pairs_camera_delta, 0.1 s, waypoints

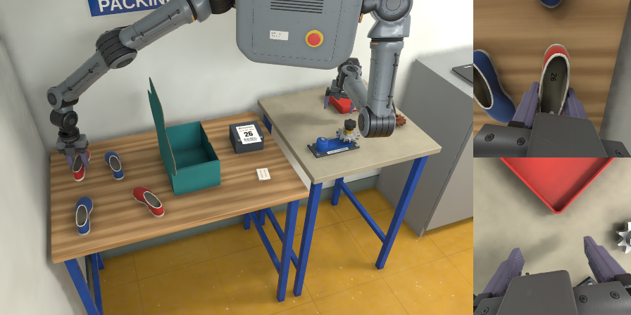R 422 -209 1709, 1 63 77, 96 21 -19, 94. L -583 25 1529, 0 76 65, -99 7 -8, 40. Base. Camera 1083, 0 -76 -65

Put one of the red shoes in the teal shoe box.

R: position x=+0 y=-23 z=-20 | L: position x=+0 y=-23 z=-20 rotation rx=+0.3 ry=-0.1 rz=+0.1 grip=-4 | base forward=+0 left=-1 turn_left=+0.1
